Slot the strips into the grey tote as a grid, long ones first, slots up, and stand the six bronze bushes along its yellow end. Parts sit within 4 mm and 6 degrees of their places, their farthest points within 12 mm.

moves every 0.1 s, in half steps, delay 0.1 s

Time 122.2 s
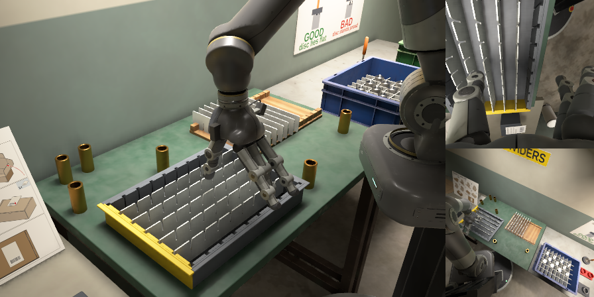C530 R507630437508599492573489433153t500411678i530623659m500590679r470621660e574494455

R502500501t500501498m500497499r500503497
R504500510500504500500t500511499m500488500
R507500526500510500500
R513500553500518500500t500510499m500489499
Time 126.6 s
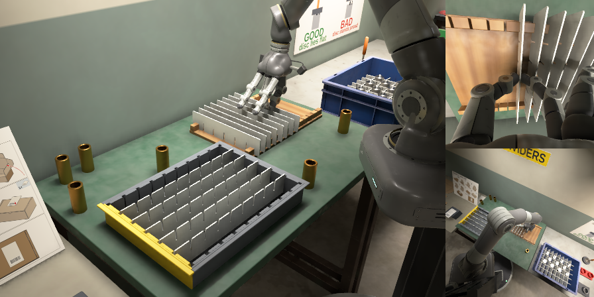C530 R539645570490599490434486426000t500488676i530621661m500510679r470622660e573514506

Rt500511494i500501499m500480489r500499500
Rt500519490i500496503m500468481r500496503
Rt500522488i500492506m500466479r500493506
R499498497i500492506r500494505
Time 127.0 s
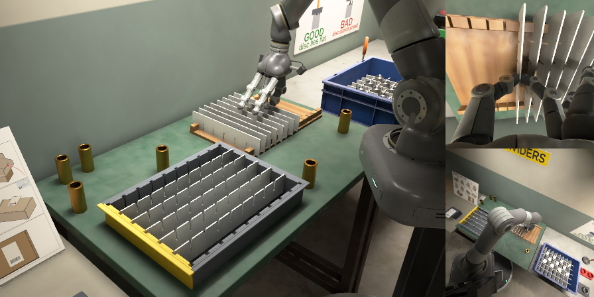C530 R539645570490599490434486426000t500489675i530618663m500508678r470615666e573514506

R501486498i500492506m500467480r500495503
R500472500i500492505r500496503
R500448500i500492505r500498501
R499430497i500492505r500501499
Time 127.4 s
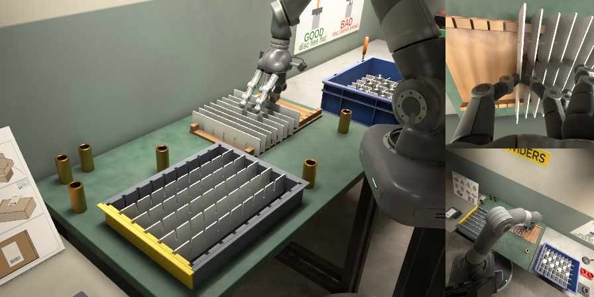C530 R539639570490599490434486426000t500489675i530608669m500508677r470608671e574511503

R491424484i500492505
R484434464i500492505r500497502
R471458437i500494503r500495503
R462480416
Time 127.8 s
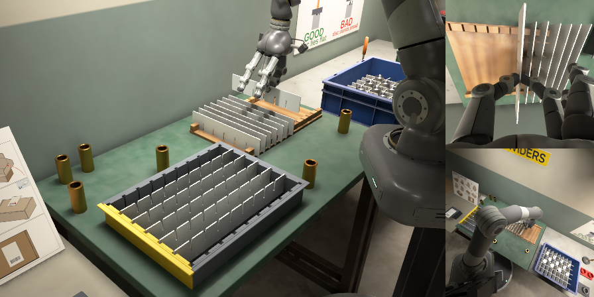C530 R535625562490599490434486426000t500489675i530599675m500508677r470606671e577504493

R456492405
R455498402498500499500i500498501r500498501
R455500402
R457500403
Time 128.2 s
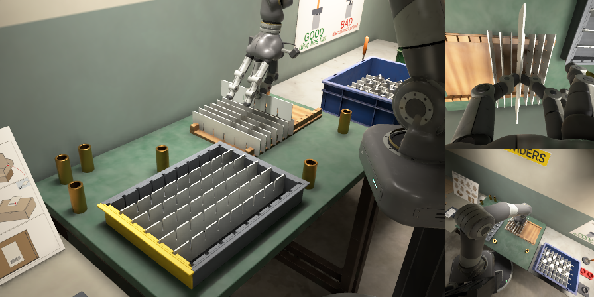C530 R525624541491599490433486427000t500489675i530597676m500508677r470602673e578499481

R457500403i500498500r500498501
R457500403
R457500403
R455500402
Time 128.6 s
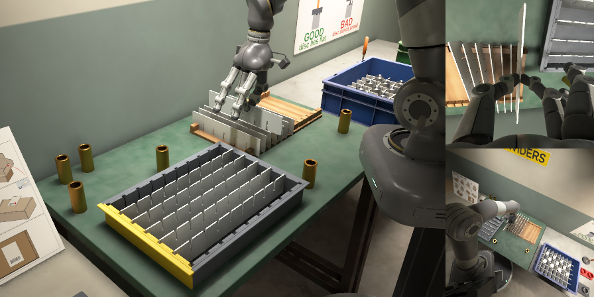C530 R516624520491599490433486427000t500489675i530594676m500508677r470601674e579495472

R455498402r500498501
R456498405
R456500405498500499500
R457500403
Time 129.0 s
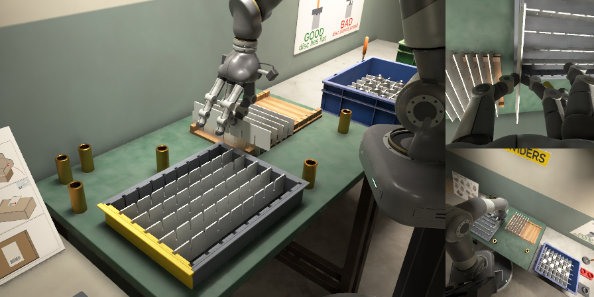C530 R506624498491599490433487427000t500489675i530595676m500508677r470599675e578494465

R457500403500500500500
R457500403
R455500402
R454498404
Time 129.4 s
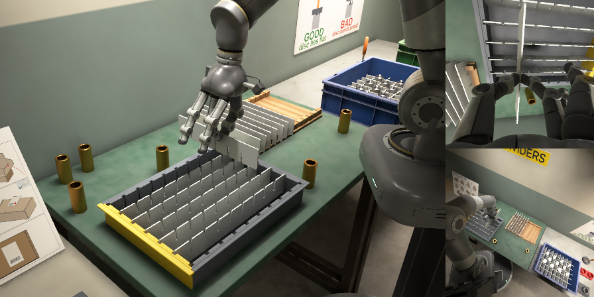C530 R496624477491599490433487427000t500489675i530595676m500508677r470599675e576494460

R457498403
R457500403
R455500402
R456500405
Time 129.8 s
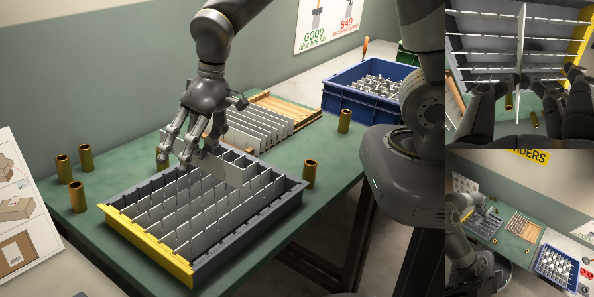C530 R486624455492599490433487427000t500489675i530595676m500508677r470599675e570496456

R457500403
R457500403
R458500406
R459502413
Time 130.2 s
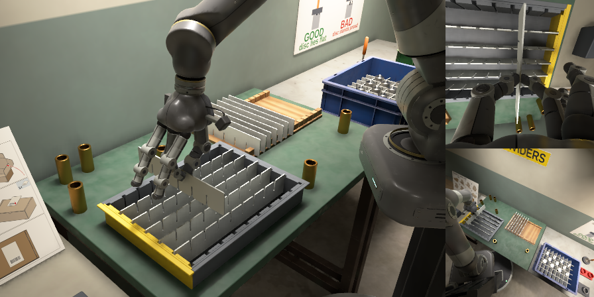C530 R476624434492599490433487427000t500489675i530595676m500508677r470599675e562499450

R469516432
R478528452498500499500
R488528476
R495520491
